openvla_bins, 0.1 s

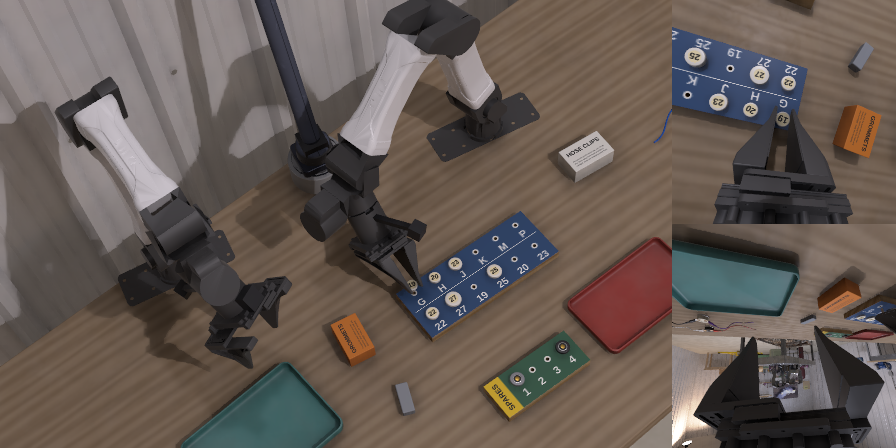R -117 180 1700, 61 66 43, 45 -74 50, 75. L 124 97 1806, 45 81 38, -78 56 -26, 18. Camera 1649, -11 -52 -85

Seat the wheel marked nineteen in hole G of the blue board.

128 128 128 128 128 128 255 128 129 129 128 129 127 53
